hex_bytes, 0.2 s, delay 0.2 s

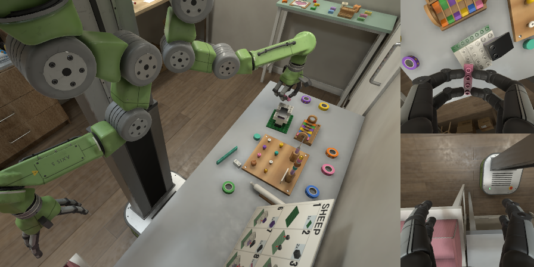R -416 684 218, 0 100 0, 60 0 80, 126, tips 18 -74 147, 18 74 147, -18 74 147, -18 -74 147. L 379 672 787, 0 100 1, -87 1 -50, 10, tips 19 14 130, 18 -12 131, -18 -12 130, -18 14 131. Base. Camera 786, 0 76 65, 100 0 0

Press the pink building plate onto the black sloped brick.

80080080080080080000080080080080080080080080080080080080089C8F87EE80F7F45ACFFF80080080080080C7F3800800800800800800800800800
